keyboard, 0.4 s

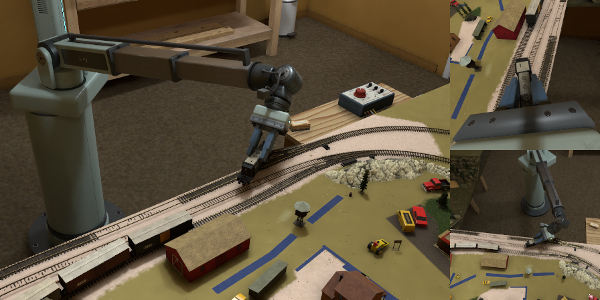R 115 746 1060, -36 65 -67, -88 1 48, 27. Camera 1821, 2 57 82, 100 -4 0

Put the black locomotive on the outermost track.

> a16 f1 s1 e15 x7
